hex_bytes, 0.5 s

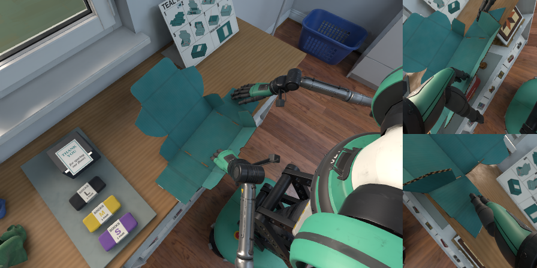R 259 769 546, 5 100 -1, -93 5 37, 30, tips 56 104 74, 27 144 96, 5 154 102, -18 145 97, -40 123 85. L 124 734 237, 6 99 -11, 39 -12 -91, 96, tips 15 12 123, 21 -104 125, 4 -107 126, -13 -107 122, -28 -105 102. Base. Camera 1545, 3 89 46, 100 -3 0

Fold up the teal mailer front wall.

92A5E48267FB8088E1D878008008008008008008008008008008008008008008007D194F8298047E48E400080080080080C7E4800800800800800800800800800800800800800
